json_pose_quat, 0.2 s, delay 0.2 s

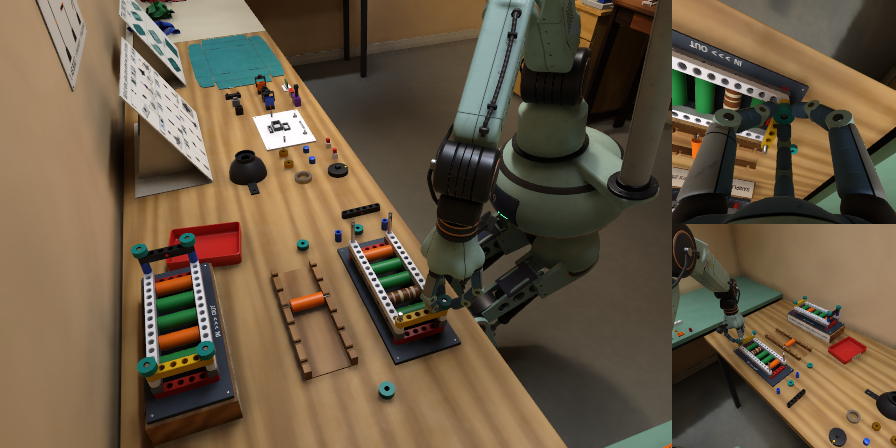R 357 363 80, 0 0 -100, 5 100 0, 19, tips 0 -17 147, 14 10 146, -15 9 147. Base. Camera 647 838 683, -17 -75 -64, -97 25 -3
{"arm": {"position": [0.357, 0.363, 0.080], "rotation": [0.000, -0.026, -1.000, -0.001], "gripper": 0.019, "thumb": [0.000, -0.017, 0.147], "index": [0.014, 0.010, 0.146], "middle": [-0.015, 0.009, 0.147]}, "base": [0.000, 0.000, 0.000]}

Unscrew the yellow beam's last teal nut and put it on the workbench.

{"arm": {"position": [0.357, 0.364, 0.080], "rotation": [0.001, 0.427, -0.904, -0.001], "gripper": 0.004, "thumb": [0.000, -0.001, 0.139], "index": [-0.003, -0.004, 0.134], "middle": [0.006, -0.003, 0.133]}}
